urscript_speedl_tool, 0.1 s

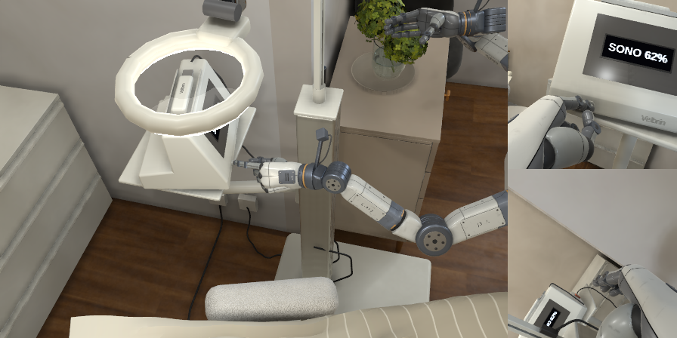R 308 808 1086, -83 0 -56, -56 10 82, 96, tips 15 -12 123, 21 106 124, 4 106 125, -13 107 122, -28 104 102. L -80 1017 854, -49 54 68, 87 32 38, 0, tips 33 -78 94, 29 -109 122, 6 -40 64, -10 -37 59, -22 -37 54. Camera 2005, -7 77 64, 100 9 0

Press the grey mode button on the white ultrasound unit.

speedl(in_tool([0.000, 0.000, 0.000, 0.00, 0.00, 0.00]), a=5) # right
rq_move(0) # right
set_thumb([0.000, 0.000, 0.000]) # right
set_index([0.000, 0.000, 0.000]) # right
set_middle([0.000, 0.000, 0.000]) # right
set_ring([0.000, 0.000, 0.000]) # right
set_little([0.000, 0.000, 0.000]) # right
speedl(in_tool([-0.003, 0.059, -0.039, 0.00, 0.00, 0.00]), a=5) # left
rq_move(255) # left
set_thumb([0.000, 0.000, 0.000]) # left
set_index([0.000, 0.000, 0.000]) # left
set_middle([0.000, 0.000, 0.000]) # left
set_ring([0.000, 0.000, 0.000]) # left
set_little([0.000, 0.000, 0.000]) # left
